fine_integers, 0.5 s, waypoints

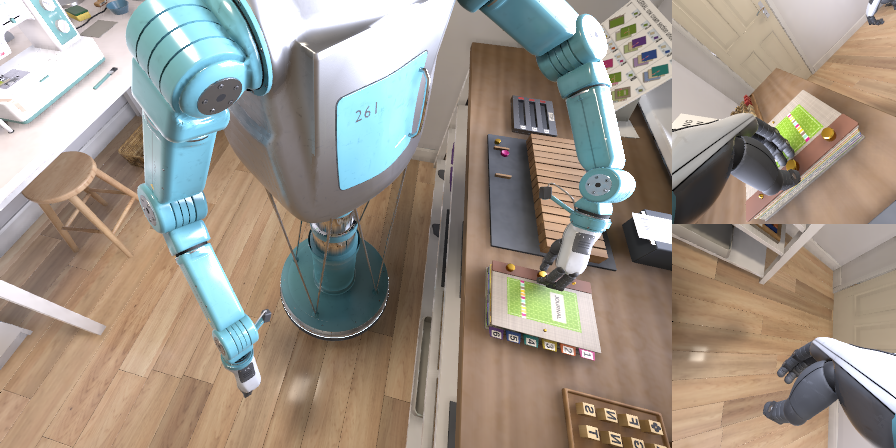R 145 -444 619, -51 -21 -84, 86 -24 -46, 40, tips 15 19 125, 21 74 125, 4 75 126. L 498 203 809, 0 0 -100, -52 85 0, 17, tips 15 -30 124, 24 -64 126, 6 -61 125. Base. Camera 396 -347 1464, -41 37 -84, 67 74 0
14456,-44379,61922,-21978,-18241,8096,4001,1492,1936,12460,2110,7418,12529,414,7455,12556,49750,20280,80929,-8564,30212,61,1714,1484,-3024,12432,2388,-6369,12550,629,-6108,12477,0,0,0

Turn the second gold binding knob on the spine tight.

14428,-44396,61914,-21977,-18240,8095,4051,1493,1880,12492,2105,7390,12596,417,7474,12561,49654,20270,80937,-9038,30072,50,0,1557,-3088,12457,2394,-5519,12562,629,-5637,12543,0,-14,0
